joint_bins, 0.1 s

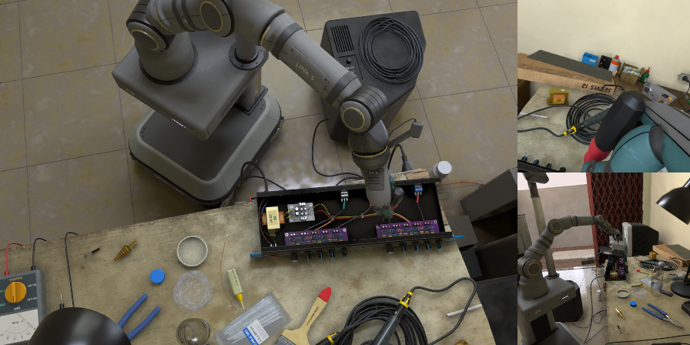R joints -100 41 -25 56 -7 47 75, 141 636 913, -19 41 -89, 91 41 0, 10, tips 13 24 105, 13 57 105, 6 36 59. Torso joints 368. Camera 464 552 1806, -25 -17 -95, -56 83 0

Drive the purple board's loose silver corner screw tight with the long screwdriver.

128 128 128 128 128 128 128 26 125 130 128 131 126 128 128 128 129 128
